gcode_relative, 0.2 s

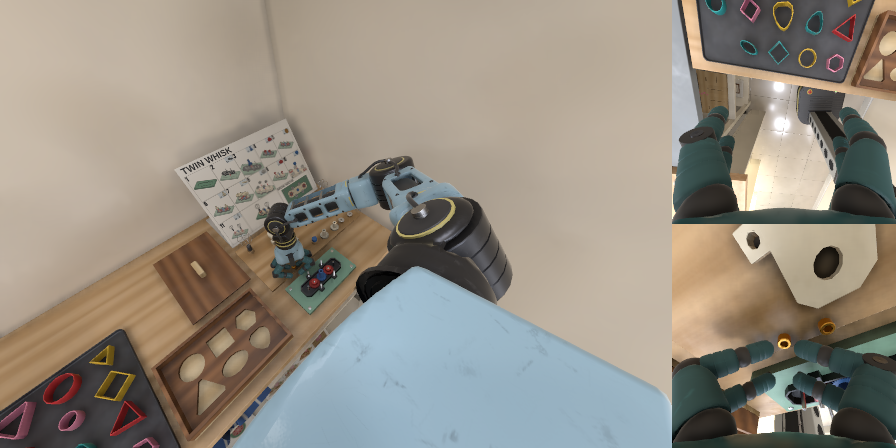R 399 -284 12, -17 12 -98, -58 -81 1, 17, tips 18 -16 109, 19 17 109, -19 16 109, -19 -16 109. L 328 363 288, 0 0 -100, 0 -100 0, 112, tips 19 66 131, 19 -66 131, -19 -66 131, -19 66 131. Base. Head -56 51. Camera 96 -63 688, 35 -53 -77, -83 -56 0

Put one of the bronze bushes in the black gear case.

T1 G91 G1 X0.5 Y-0.3 Z-0.4 A0.0 B0.0 C0.0 S16.5
